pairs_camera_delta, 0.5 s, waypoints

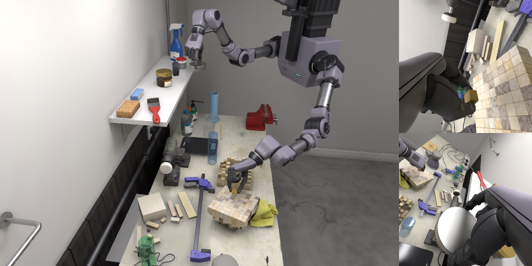R -13 -342 1369, -1 85 52, -32 49 -81, 54, tips 14 1 124, 25 94 126, 5 45 63, -12 43 55, -28 41 50. L 142 228 1119, -18 98 -8, 98 17 -6, 7, tips 14 -31 125, 22 -61 126, 5 -45 65, -12 -42 58, -28 -39 53. Base. Camera 941, 1 -85 -52

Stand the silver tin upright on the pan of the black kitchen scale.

R: position x=+0 y=+0 z=-1 grip=-15 thumb thumb_x=+6 thumb_y=+41 thumb_z=-5 index index_x=-4 index_y=-42 index_z=-6 middle middle_x=+0 middle_y=+0 middle_z=+0 ring ring_x=+0 ring_y=+0 ring_z=+0 little little_x=+0 little_y=+0 little_z=+0 | L: position x=+2 y=+37 z=+18 rotation rx=-0.1 ry=-0.5 rz=-0.3 grip=-7 thumb thumb_x=+2 thumb_y=-8 thumb_z=-2 index index_x=-1 index_y=+8 index_z=-2 middle middle_x=+0 middle_y=+0 middle_z=+0 ring ring_x=+0 ring_y=+0 ring_z=+0 little little_x=+0 little_y=+0 little_z=+0 | base forward=+0 left=+0 turn_left=+0.0
